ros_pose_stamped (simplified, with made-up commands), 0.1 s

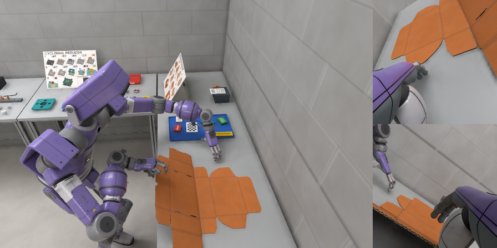R 376 69 136, 45 18 -87, 81 32 49, 58, tips 15 10 124, 24 83 126, 6 83 125, -10 40 66. L 545 415 19, -9 10 -99, -69 71 14, 96, tips 15 36 106, 21 -129 107, 4 -131 108, -13 -131 105. Base. Camera 756 -667 1093, -24 74 -62, 95 31 0
right_pose: {position: {x: 0.3762, y: 0.0687, z: 0.1358}, orientation: {x: 0.543, y: 0.801, z: 0.210, w: 0.140}}
right_gripper: {position: 0.0576}
right_thumb: {thumb_x: 0.0147, thumb_y: 0.0104, thumb_z: 0.1243}
right_index: {index_x: 0.0236, index_y: 0.0829, index_z: 0.1256}
right_middle: {middle_x: 0.0064, middle_y: 0.0831, middle_z: 0.1252}
right_ring: {ring_x: -0.0100, ring_y: 0.0402, ring_z: 0.0661}
left_pose: {position: {x: 0.5449, y: 0.4148, z: 0.0192}, orientation: {x: 0.372, y: -0.926, z: -0.065, w: 0.025}}
left_gripper: {position: 0.0960}
left_thumb: {thumb_x: 0.0152, thumb_y: 0.0362, thumb_z: 0.1062}
left_index: {index_x: 0.0210, index_y: -0.1294, index_z: 0.1067}
left_middle: {middle_x: 0.0040, middle_y: -0.1305, middle_z: 0.1082}
left_ring: {ring_x: -0.0127, ring_y: -0.1310, ring_z: 0.1045}
base: {forward: 0.0000, left: 0.0000, turn_left: 0.000}

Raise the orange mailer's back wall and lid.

right_pose: {position: {x: 0.3608, y: 0.0626, z: 0.1043}, orientation: {x: 0.540, y: 0.797, z: 0.225, w: 0.152}}
right_thumb: {thumb_x: 0.0148, thumb_y: 0.0104, thumb_z: 0.1243}
right_index: {index_x: 0.0236, index_y: 0.0830, index_z: 0.1256}
right_middle: {middle_x: 0.0064, middle_y: 0.0832, middle_z: 0.1252}
right_ring: {ring_x: -0.0098, ring_y: 0.0402, ring_z: 0.0668}
left_pose: {position: {x: 0.5449, y: 0.4150, z: 0.0193}, orientation: {x: 0.371, y: -0.926, z: -0.064, w: 0.026}}
left_thumb: {thumb_x: 0.0145, thumb_y: 0.0365, thumb_z: 0.1059}
left_index: {index_x: 0.0211, index_y: -0.1293, index_z: 0.1068}
left_middle: {middle_x: 0.0040, middle_y: -0.1310, middle_z: 0.1082}
left_ring: {ring_x: -0.0126, ring_y: -0.1305, ring_z: 0.1049}
base: {forward: -0.0001, left: 0.0000, turn_left: 0.000}
